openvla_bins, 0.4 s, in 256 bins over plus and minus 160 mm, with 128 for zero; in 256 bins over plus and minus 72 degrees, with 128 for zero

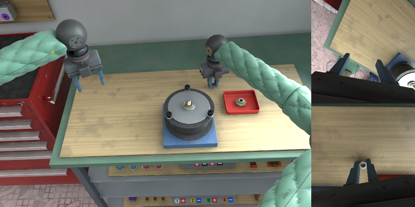R 247 -83 1198, 9 63 77, 97 -23 8, 18. L -223 -66 959, 9 63 77, 94 -31 15, 70. Camera 930, -8 -63 -77

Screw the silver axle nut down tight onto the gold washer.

126 112 107 123 89 80 0 128 128 128 128 128 128 163
